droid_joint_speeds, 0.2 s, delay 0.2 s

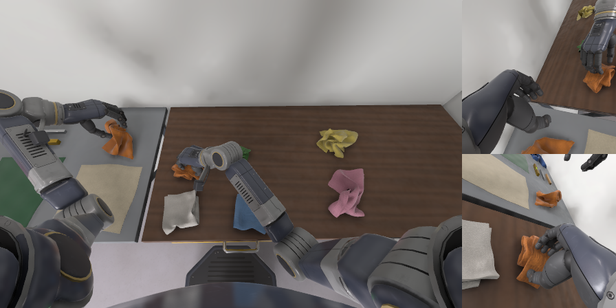R joints -36 19 -1 82 23 -59 -31, 430 152 848, 8 16 -98, 44 88 18, 42, tips 15 18 124, 21 75 125, 4 76 125, -13 76 122, -27 78 109. L joints 45 43 -5 77 59 -109 -66, 495 372 1002, 15 -19 -97, -61 75 -25, 40, tips 15 -19 125, 21 -74 126, 4 -75 125, -12 -75 122, -28 -77 109. Torso joints 623. Base. Head 0 57. Camera 103 2 1471, 54 0 -84, 0 -100 0

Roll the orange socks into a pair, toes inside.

[0.01, -0.02, 0.00, -0.07, 0.03, 0.08, -0.05, 0.56, 0.000, 0.000, 0.000, 0.000, 0.000, 0.000, 0.000, 0.000, 0.000, 0.000, 0.000, 0.000, 0.000, 0.000, 0.000, 0.00, 0.00, 0.00, 0.00, 0.00, 0.00, 0.00, 0.59, 0.000, 0.000, 0.000, 0.000, 0.000, 0.000, 0.000, 0.000, 0.000, 0.000, 0.000, 0.000, 0.000, 0.000, 0.000, 0.000, 0.000, 0.000, 0.00, 0.00, 0.00]
